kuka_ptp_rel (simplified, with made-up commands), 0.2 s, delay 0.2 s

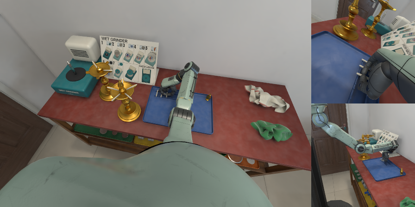R joints -11 42 53 37 -101 -84, 634 234 19, -12 -3 -99, -24 97 0, 0, tips 22 45 128, 25 65 130, 8 52 88, -13 49 77. Torso joints 597. Base. Head 28 57. Camera 92 33 784, 48 26 -84, 47 -88 0

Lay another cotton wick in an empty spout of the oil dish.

PTP_REL {A1 -0.01, A2 0.08, A3 1.63, A4 0.24, A5 -1.35, A6 1.08}
SET_thumb({thumb_x 0.1, thumb_y 1.2, thumb_z -0.6})
SET_index({index_x 0.4, index_y 0.8, index_z 1.0})
SET_middle({middle_x 0.0, middle_y -0.6, middle_z -1.5})
SET_ring({ring_x 0.0, ring_y 0.0, ring_z -1.3})
